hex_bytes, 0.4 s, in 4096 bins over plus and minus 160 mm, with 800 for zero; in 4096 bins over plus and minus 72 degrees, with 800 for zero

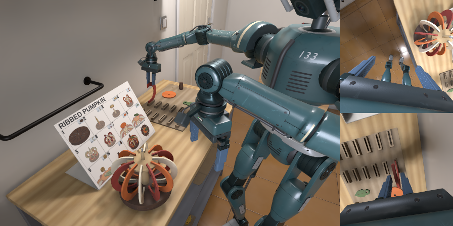R -121 568 1220, -7 99 -13, -88 0 48, 24. L 90 393 427, 0 100 0, -41 0 91, 110. Base. Camera 719, 0 54 84, 100 1 0

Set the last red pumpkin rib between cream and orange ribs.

7F080085B800800800C90800800800800800800000800800800
